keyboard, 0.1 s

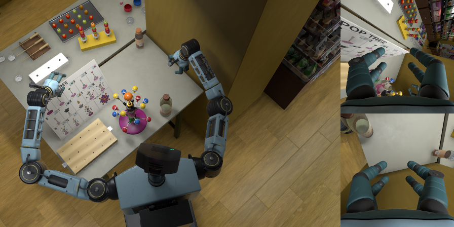R 74 1625 918, -25 96 11, -56 -24 79, 40, tips 18 -28 131, 19 28 131, -19 27 131, -19 -28 131. L -484 1547 781, 17 67 72, 21 -74 64, 50, tips 19 33 131, 19 -33 131, -19 -33 131, -19 33 131. Base. Camera 1897, 2 93 37, 100 -3 0

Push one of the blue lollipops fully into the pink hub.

L> d7 f2 w2 k1 q1 l1 x6 thumb 0 -4 0 index 0 8 -1 middle 0 7 -1 ring 0 -8 -1
